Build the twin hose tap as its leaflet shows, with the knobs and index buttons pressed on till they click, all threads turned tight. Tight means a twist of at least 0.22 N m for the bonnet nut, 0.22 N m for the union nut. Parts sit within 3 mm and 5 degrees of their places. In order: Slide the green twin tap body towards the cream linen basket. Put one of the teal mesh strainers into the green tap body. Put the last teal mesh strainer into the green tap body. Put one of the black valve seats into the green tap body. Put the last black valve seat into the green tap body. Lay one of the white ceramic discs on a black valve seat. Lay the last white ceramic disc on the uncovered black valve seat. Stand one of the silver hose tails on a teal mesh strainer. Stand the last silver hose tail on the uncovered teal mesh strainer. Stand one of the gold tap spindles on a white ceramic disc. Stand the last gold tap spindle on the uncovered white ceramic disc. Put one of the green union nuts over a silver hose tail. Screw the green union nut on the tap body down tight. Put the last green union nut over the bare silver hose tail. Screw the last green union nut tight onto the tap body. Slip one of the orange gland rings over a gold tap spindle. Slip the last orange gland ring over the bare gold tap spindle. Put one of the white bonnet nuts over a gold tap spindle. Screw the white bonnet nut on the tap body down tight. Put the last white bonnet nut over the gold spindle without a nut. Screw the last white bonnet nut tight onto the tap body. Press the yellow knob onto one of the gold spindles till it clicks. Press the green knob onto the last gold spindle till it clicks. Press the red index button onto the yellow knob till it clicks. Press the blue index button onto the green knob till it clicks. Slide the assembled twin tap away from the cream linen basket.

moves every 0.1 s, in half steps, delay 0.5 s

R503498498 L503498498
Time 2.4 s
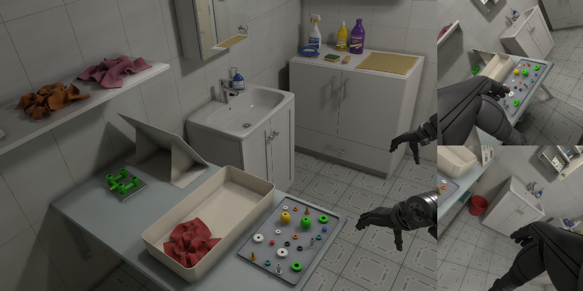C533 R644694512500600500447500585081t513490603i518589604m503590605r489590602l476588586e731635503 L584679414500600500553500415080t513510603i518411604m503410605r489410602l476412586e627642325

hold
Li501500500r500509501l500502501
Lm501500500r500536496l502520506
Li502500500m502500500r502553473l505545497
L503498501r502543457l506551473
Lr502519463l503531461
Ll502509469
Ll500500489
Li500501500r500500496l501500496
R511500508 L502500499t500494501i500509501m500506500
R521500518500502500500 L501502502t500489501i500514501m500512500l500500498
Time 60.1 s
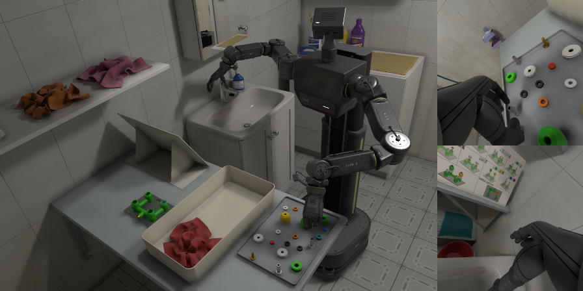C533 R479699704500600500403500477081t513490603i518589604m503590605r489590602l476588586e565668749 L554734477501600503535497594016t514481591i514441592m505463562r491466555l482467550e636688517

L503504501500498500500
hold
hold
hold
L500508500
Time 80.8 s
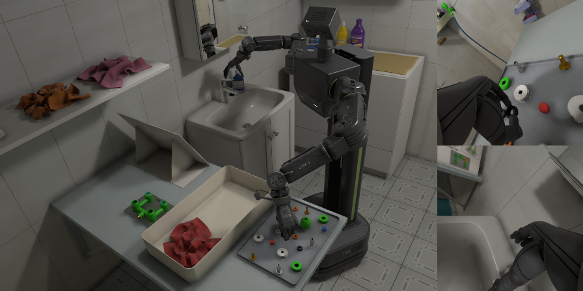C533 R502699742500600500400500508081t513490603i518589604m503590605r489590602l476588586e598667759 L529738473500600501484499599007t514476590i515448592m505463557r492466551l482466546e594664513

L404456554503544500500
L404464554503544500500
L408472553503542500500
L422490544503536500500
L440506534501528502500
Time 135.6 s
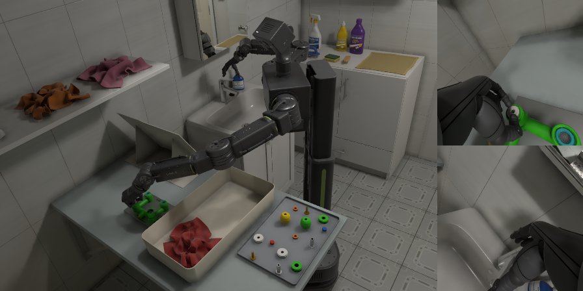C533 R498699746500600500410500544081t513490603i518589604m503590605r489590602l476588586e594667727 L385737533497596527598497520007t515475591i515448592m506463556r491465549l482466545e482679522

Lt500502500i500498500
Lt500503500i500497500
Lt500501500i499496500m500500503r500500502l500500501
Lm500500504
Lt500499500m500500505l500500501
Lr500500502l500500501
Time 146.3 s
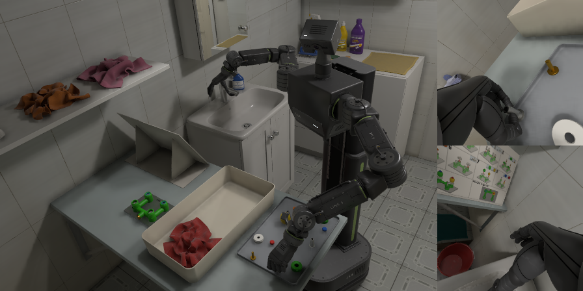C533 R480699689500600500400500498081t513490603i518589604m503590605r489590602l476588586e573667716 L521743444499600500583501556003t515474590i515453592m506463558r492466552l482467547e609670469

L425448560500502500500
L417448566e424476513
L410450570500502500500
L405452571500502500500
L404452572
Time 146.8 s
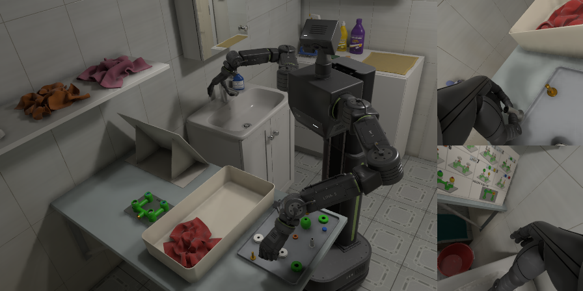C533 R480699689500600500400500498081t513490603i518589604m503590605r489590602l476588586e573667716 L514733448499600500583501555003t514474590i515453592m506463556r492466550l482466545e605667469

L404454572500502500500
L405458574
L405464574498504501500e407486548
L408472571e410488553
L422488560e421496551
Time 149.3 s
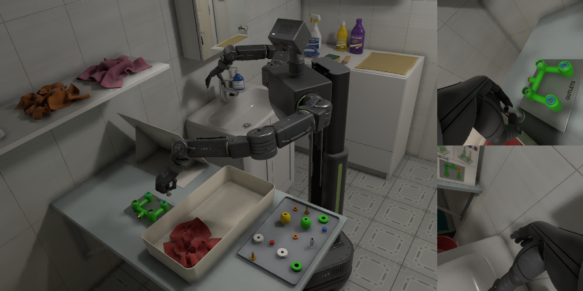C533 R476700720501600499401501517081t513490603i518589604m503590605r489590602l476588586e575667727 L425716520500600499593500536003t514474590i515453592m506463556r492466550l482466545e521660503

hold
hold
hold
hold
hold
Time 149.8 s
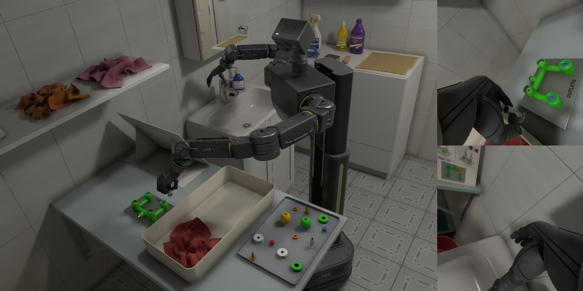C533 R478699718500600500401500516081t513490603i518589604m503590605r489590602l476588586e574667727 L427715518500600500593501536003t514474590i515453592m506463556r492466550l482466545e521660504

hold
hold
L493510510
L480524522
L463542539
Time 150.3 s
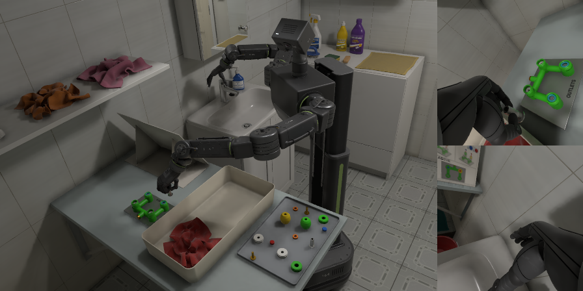C533 R478699718500600500401500516081t513490603i518589604m503590605r489590602l476588586e575667727 L427715518499600499593501536003t514474590i515453592m506463556r492466550l482466545e521660504

L453554546
L454556548
L460554542501502501500
L473548530
L484540518
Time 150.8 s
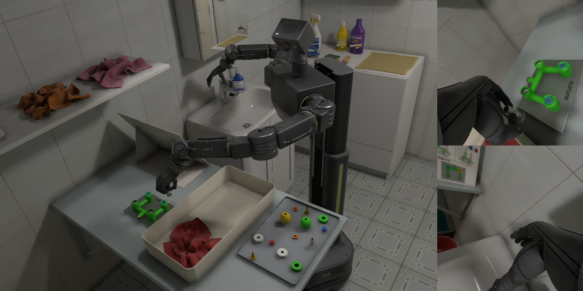C533 R478699718500600500401500516081t513490603i518589604m503590605r489590602l476588586e575667727 L425718521500600500593501536003t514474590i515453592m506463556r492466550l482466545e519661505

L494526508
hold
hold
hold
hold
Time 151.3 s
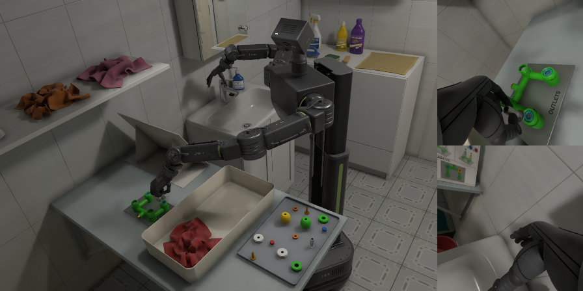C533 R478699719500600500401500516081t513490603i518589604m503590605r489590602l476588586e575667727 L416729529500600500594500535003t514474590i515453592m506463556r492466550l482466545e511670518

L501502499
L500508497
L500512497
L501514499
L503512500
L503508500
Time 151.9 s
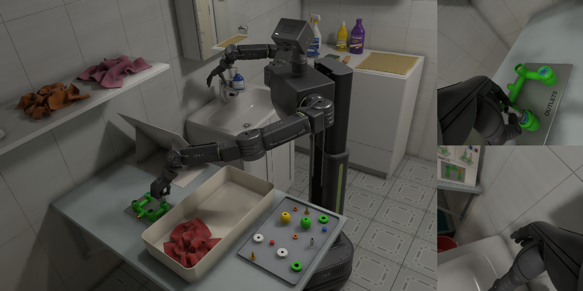C533 R478699719500600500401500516081t513490603i518589604m503590605r489590602l476588586e575667727 L415731530499600500594500535003t514474590i515453592m506463556r492466550l482466545e510672521

hold
hold
L503500497
hold
hold
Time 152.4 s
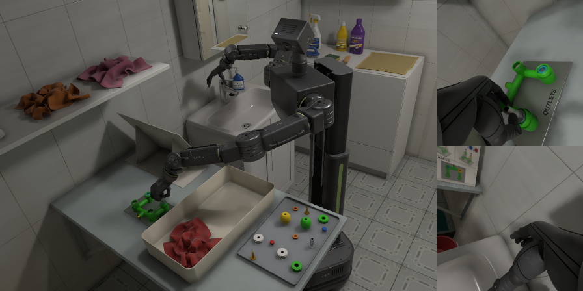C533 R478699719500600500401500516081t513490603i518589604m503590605r489590602l476588586e575667727 L415734530500600500594500535003t514474590i515453592m506463556r492466550l482466545e509674522

hold
hold
hold
L504500499
hold
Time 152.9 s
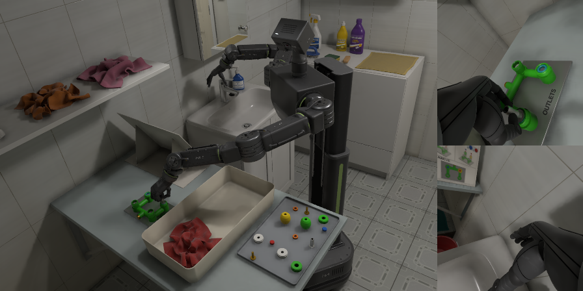C533 R478699719500600500401500516081t513490603i518589604m503590605r489590602l476588586e575667727 L415735530499600500594500535003t514474590i515453592m506463556r492466550l482466545e509674522

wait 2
Lt500499500i500502499
Lt500499500i500501500
Lt500501500i500499500
Lt500502500i500498500
Lt500503500i500497500
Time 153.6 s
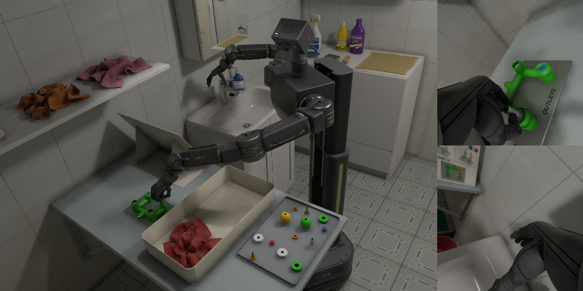C533 R478699719500600500401500516081t513490603i518589604m503590605r489590602l476588586e575667727 L415735530499600500594500535003t514474590i515453592m506463556r492466550l482466545e510674522

Lt500503500i500497500
Lt500505500i499492500m500500502r500500502l500500501
Lt500502500i499493499m500500504r500500503l500500502
Lm500500505l500500502
Lt500499500
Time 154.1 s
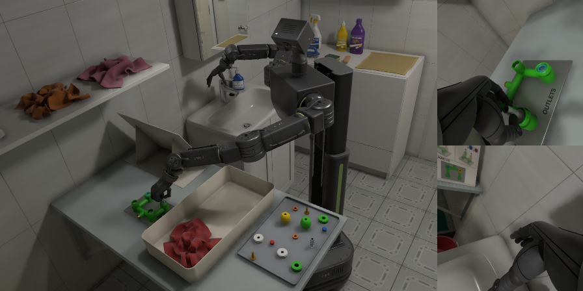C533 R478699719500600500401500516081t513490603i518589604m503590605r489590602l476588586e575667727 L415735530499600500594500535006t514476591i515451592m506463556r492466550l482466545e510674522

L501492499r500500502l500500501
L501478499m500500501l500500501
L510464493l500500501
L523452483500502500500r500500501l500500501e514464463
L540450466500504500500e530456439
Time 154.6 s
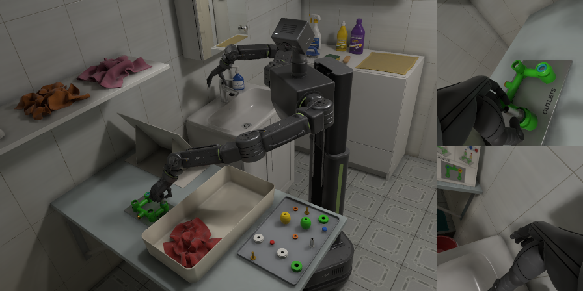C533 R478699719500600500401500516081t513490603i518589604m503590605r489590602l476588586e575667727 L415735530499600500594500535013t514479591i514443592m506464561r492466553l482466547e510674522

L560454447500508500500l501501502
L577458430501510499500l501501501
L591462419501512499500
L598464412501512499500
L604468409501512499500
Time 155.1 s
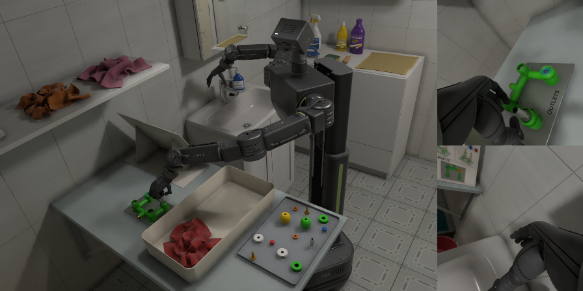C533 R478699719500600500401500516081t513490603i518589604m503590605r489590602l476588586e575667727 L417729529499600500594501535013t514479591i514443592m506464562r492466555l482466549e511671519

L604474409501512499500e604482417
L604480409500512497500e608488427
L594494419500512497500e598494443
L577512433500510497500e575502460
L553520454e551508475
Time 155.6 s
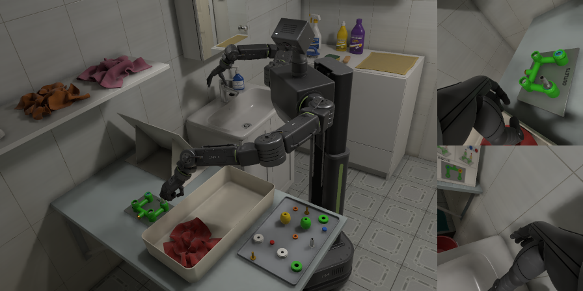C533 R478699718500600500401500516081t513490603i518589604m503590605r489590602l476588586e575667727 L433721513499600500596501528013t514479591i514443592m506464562r492466555l482467550e525664499

L528516475
L513508490
hold
hold
hold
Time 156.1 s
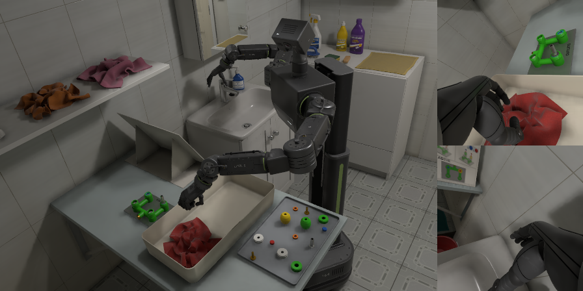C533 R478699718500600500401500516081t513490603i518589604m503590605r489590602l476588586e575667727 L452719497499600500598501520013t514479591i514443592m506464562r492466555l482467550e546662484

hold
hold
L501498501
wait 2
B496500504
B485498517
B470495534
L510492502 B456493549
B447491557
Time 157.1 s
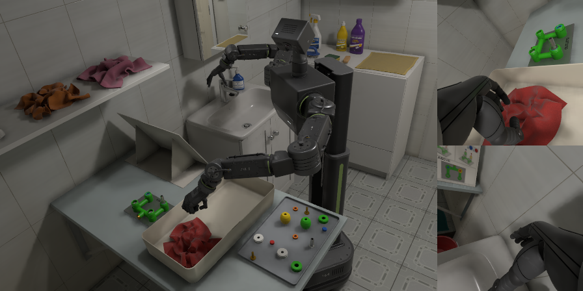C533 R478699718500600500401500516081t513490603i518589604m503590605r489590602l476588586e574666727 L454721495500600500598500519013t514479591i514443592m506464562r492466555l482467550e549662483

B445490560
B448491557
B457493548
B471496533
B487498516
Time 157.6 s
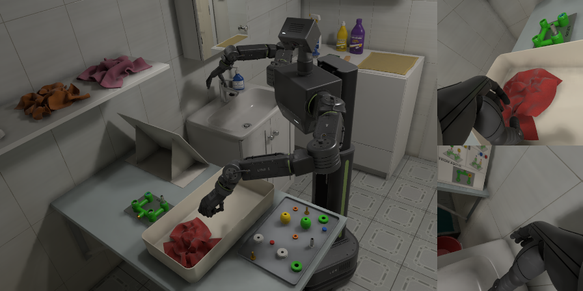C533 R478699713500600500400500507081t513490603i518589604m503590605r489590602l476588586e575667731 L474721488501600500596500528013t514479591i514443592m506464562r492466555l482467550e572662485

hold
hold
L499502498
hold
hold
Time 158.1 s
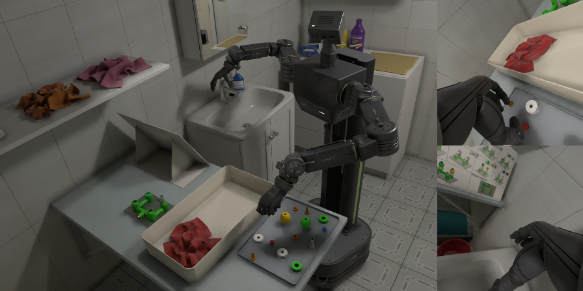C533 R484699705500600499401500489081t513490603i518589604m503590605r489590602l476588586e573666740 L522720484500600500589500545013t514479591i514443592m506464562r492466555l482467550e616662497

hold
hold
hold
L517506493500502500500
L537510485
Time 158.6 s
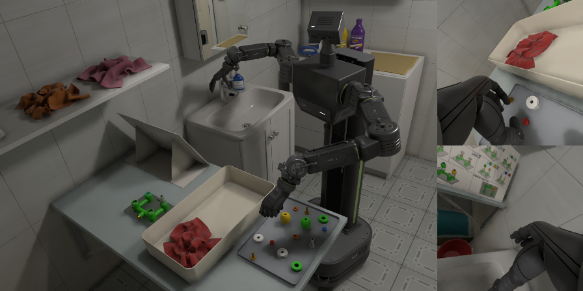C533 R483699704500600500401500488081t513490603i518589604m503590605r489590602l476588586e573666740 L522721483500600500589500546013t514479591i514443592m506464562r492466555l482467550e617662498

L562520471500506500500
L579530462500508500500
L593538454500510500500
L599542451500510500500
L593542454500508500500
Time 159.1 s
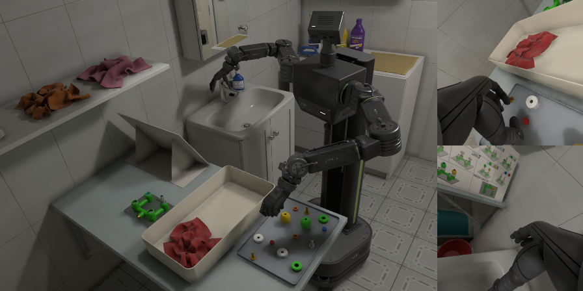C533 R483699704500600500401500488081t513490603i518589604m503590605r489590602l476588586e573666740 L523721482500600500589500546013t514479591i514443592m506464562r492466555l482467550e618663498

L585544459500508500500
L568544466500506500500
L554544473500506500500
L536540483
L524534489500504500500
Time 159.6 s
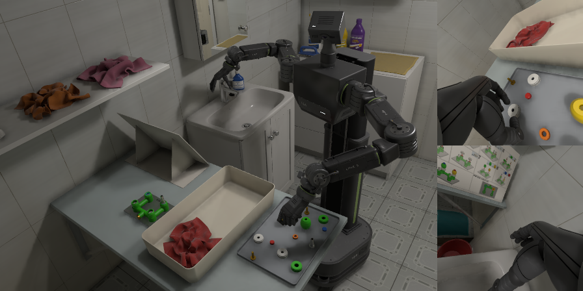C533 R483699704500600500401500488081t513490603i518589604m503590605r489590602l476588586e573667740 L538727475500600500591500541013t514479591i514443592m506464562r492466555l482467550e631666497

L512522498
L506510499
hold
hold
hold
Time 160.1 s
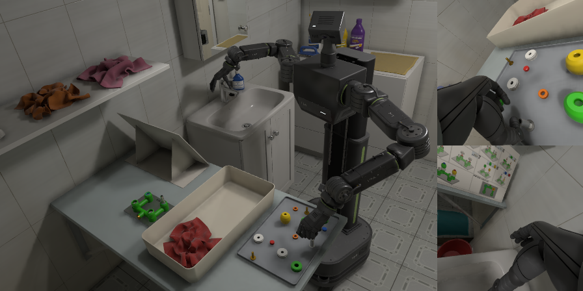C533 R483699704500600500401500488081t513490603i518589604m503590605r489590602l476588586e573666740 L552737468500600500593500536013t514479591i514443592m506464562r492466555l482467550e641669499

L502510504
L503520505
L504526503e489498497
L503526501e487500498
L503518501
L501514502
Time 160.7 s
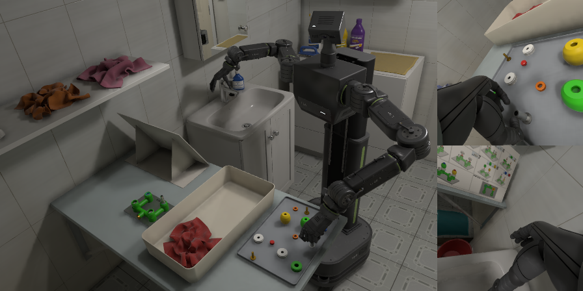C533 R483699704500600500401500488081t513490603i518589604m503590605r489590602l476588586e573666740 L553740467500600500594500535013t514479591i514443592m506464562r492466555l482467550e641670499

hold
hold
hold
hold
Lt500495500i500505500
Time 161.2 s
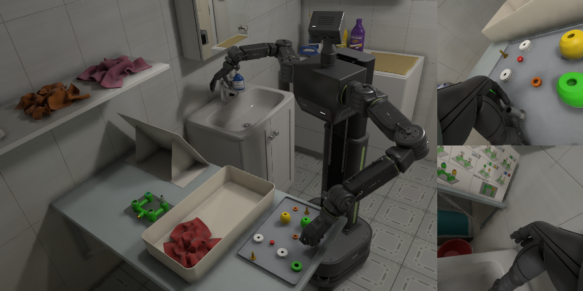C533 R483699704500600500401500488081t513490603i518589604m503590605r489590602l476588586e573667740 L554744467500600500594500535013t514479591i514443592m506464562r492466555l482467550e639670498

hold
Li501505500
Li501505500
Li501505500
Lt500498500i500505500
Lt501497500i500501500
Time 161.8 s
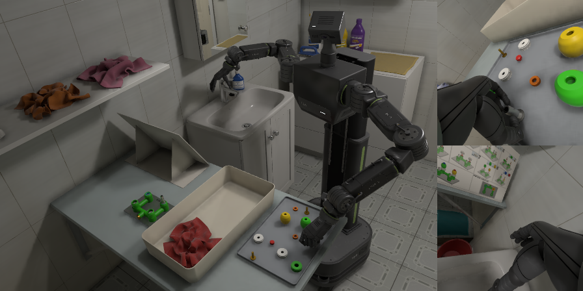C533 R483699704500600500401500488081t513490603i518589604m503590605r489590602l476588586e573667740 L554745467500600500594500535010t514477591i514445592m506464562r492466555l482467550e639670498

Lt501499499i500502499
Lt501498498i501503498m500500498r500500498l500500498
Lt500499498m500500497
L501494502t500497498i501504498r500500498l500500498
L501486502m500500497r500500498l500500498
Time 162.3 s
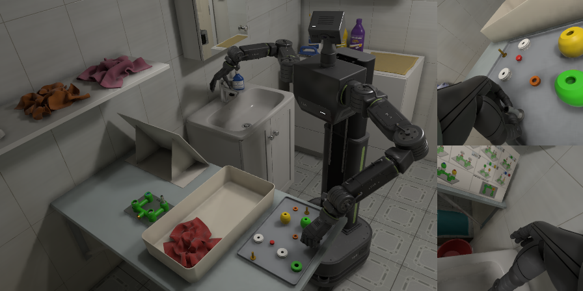C533 R483699704500600500401500488081t513490603i518589604m503590605r489590602l476588586e573667740 L554745467500600500594500535004t514474591i515451592m506464562r492466555l482467550e639670498

L496474502r500500498
L488466504t500497499m500500498r500500498l500499498
L475460504
L463456507
L449450507m500499499r500499499
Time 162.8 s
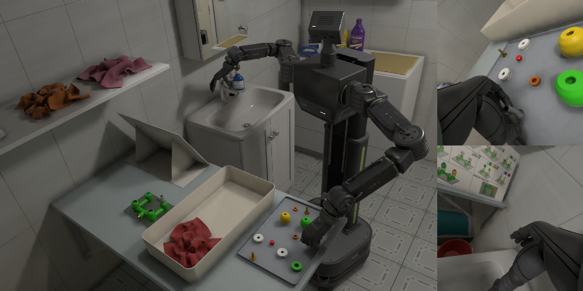C533 R483699704500600500401500488081t513490603i518589604m503590605r489590602l476588586e573667740 L554745467500600500594500535003t515474590i516452591m506463559r492466553l482467548e639670498

L439444508500502500500
L429440511
L418436512
L407432514501502502500
L400428513
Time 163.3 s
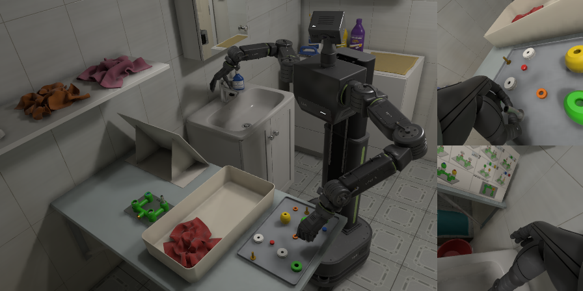C533 R483699704500600500401500488081t513490603i518589604m503590605r489590602l476588586e573666740 L549738468500600500594500535003t514474590i516452591m506463557r492466551l482466545e638669498

L397428515500504500500e407474509
L394434514e397476515
L401450515e404482520
L418474512498502501500e416492521
L444494510
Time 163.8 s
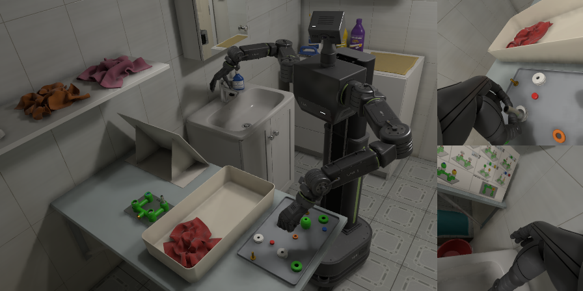C533 R483699704500600500401500488081t513490603i518589604m503590605r489590602l476588586e573666740 L532725470500600500594500534003t514474590i516452591m506462556r492465550l482466545e626666497

hold
hold
L500500500
hold
hold
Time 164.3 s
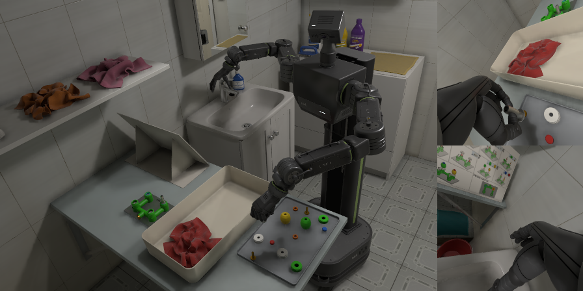C533 R483699704500600500401500488081t513490603i518589604m503590605r489590602l476588586e573666740 L511715473501600501595499532003t514474590i516452591m506462556r492465550l482466545e606662500

B500500499
B503500493
B510501481
B517502467
B523502454
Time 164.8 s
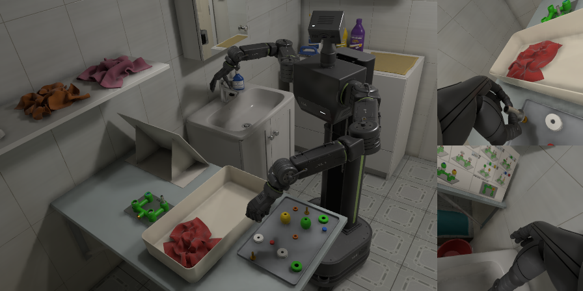C533 R483699704500600500401500488081t513490603i518589604m503590605r489590602l476588586e573666740 L509715473500600500595500532003t514474590i516452591m506462556r492465550l482466545e602662501

B528501443
B532501435
B535502429
B536502425
B537502425
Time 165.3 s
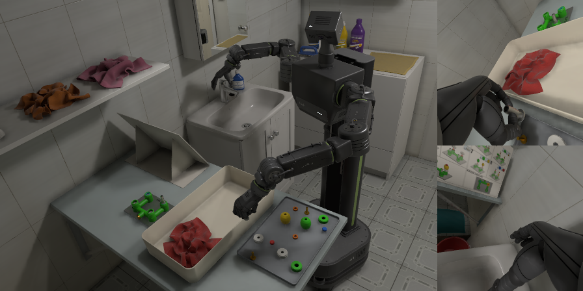C533 R485699710500600500400500495081t513490603i518589604m503590605r489590602l476588586e576666739 L495715478500600500597500525003t514474590i516452591m506462556r492465550l482466545e592662500

B536502428
B533502433
B529501440
B524501450
B518501463
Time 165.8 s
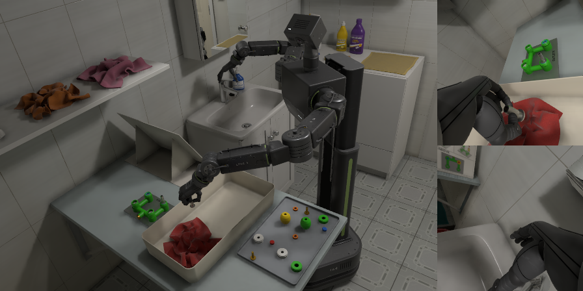C533 R494699730500600500402500521081t513490603i518589604m503590605r489590602l476588586e590666736 L445715503500600500600500500003t514474590i516452591m506462556r492465550l482466545e547662500

B511501477
B505501490
hold
hold
hold
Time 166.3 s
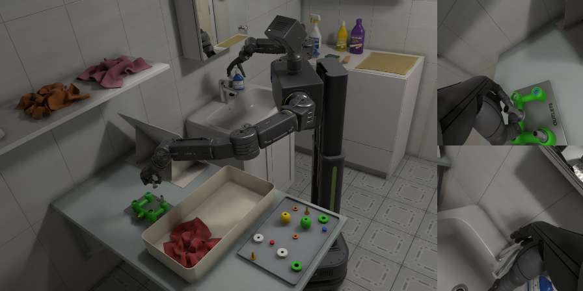C533 R507699746500600500409500542081t513490603i518589604m503590605r489590602l476588586e602666729 L408715535500600500597500478003t514474590i516452591m506462556r492465550l482466545e505662509

hold
L492514507
L485528515
L476546523
L469556528
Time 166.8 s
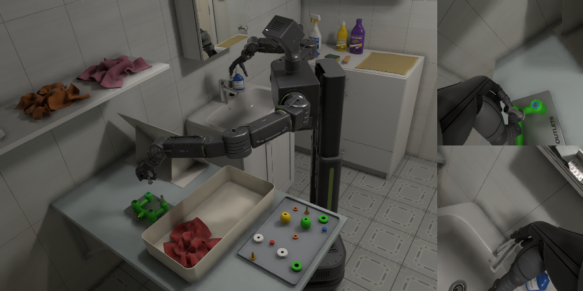C533 R509699747500600500410500544081t513490603i518589604m503590605r489590602l476588586e604666728 L404715539500600500597500475003t514474590i516452591m506462556r492465550l482466545e498662512

L469558528
L473554524
L481546517
L490536510
L495522504
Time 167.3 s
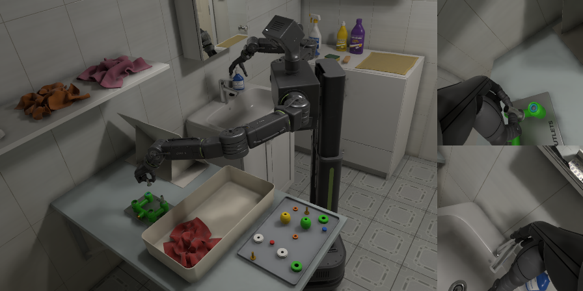C533 R509699747500600500410500544081t513490603i518589604m503590605r489590602l476588586e604666728 L401720542500600500597500475003t514474590i516452591m506462556r492465550l482466545e495664515

hold
hold
hold
hold
L503504499
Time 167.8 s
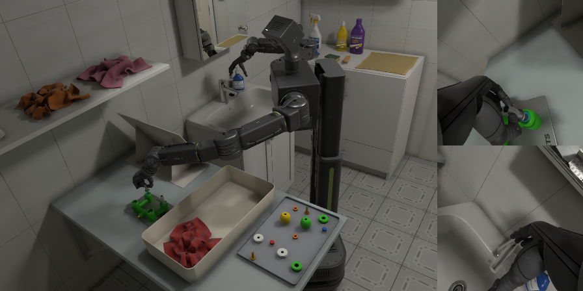C533 R509699747500600500410500544081t513490603i518589604m503590605r489590602l476588586e604666728 L396731546501600500597499475003t514474590i516452591m506462556r492465550l482466545e490672524

L501508498
L501512498
L502514501
L502512501
L503510499
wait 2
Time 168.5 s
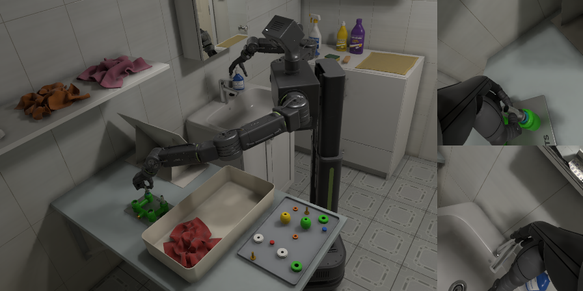C533 R509699747500600500410500544081t513490603i518589604m503590605r489590602l476588586e604666728 L396732546500600500597500475003t514474590i516452591m506462556r492465550l482466545e489673525

hold
hold
Lt500498500
Lt500499500i500501500
Lt500501500i500499500
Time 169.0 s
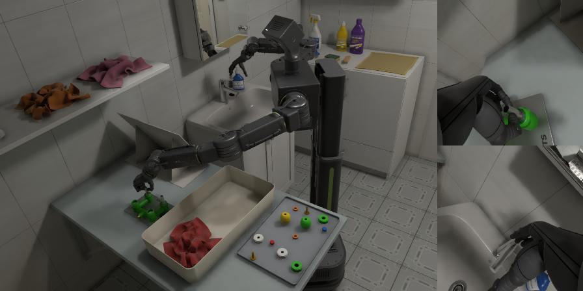C533 R509699747500600500410500544081t513490603i518589604m503590605r489590602l476588586e604666728 L396735546500600500597500475003t514474590i516452591m506462556r492465550l482466545e489674526

Lt500501500i500498500
Lt500502500i500498500
Lt500503500i500497500
Lt500505500i499493500m500500501r500500501l500500501
Lt500503500m500501504r500501502
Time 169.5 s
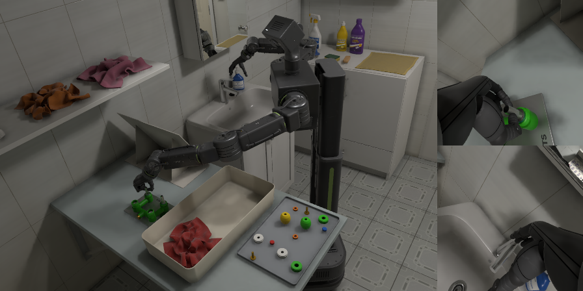C533 R509699747500600500410500544081t513490603i518589604m503590605r489590602l476588586e604666728 L396735546500600500597500475004t514474590i516452591m506462556r492465550l482466545e489674526

Lt500501500r500502503l500500501
Lt500499500m500501504l500500501
L503496499m500500503r500500502l500500501
L503486499r500500502l500500501
L504472497r500499502l501501503
L509458491
